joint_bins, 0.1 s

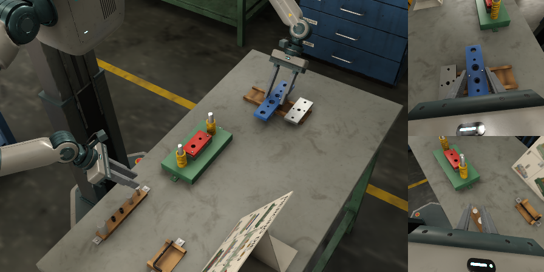R joints 2 70 -46 136 -148 43 18, 388 -247 92, 40 44 -80, 74 -67 0, 27. L joints 59 57 -91 76 -54 55 -96, 572 337 46, -2 -64 -77, -100 4 0, 54. Torso joints 895. Base. Camera 1090 -808 1214, -40 54 -74, 84 55 -6

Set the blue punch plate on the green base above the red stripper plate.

128 128 128 128 128 128 128 54 133 130 126 143 120 123 144 84 128 128 128 128
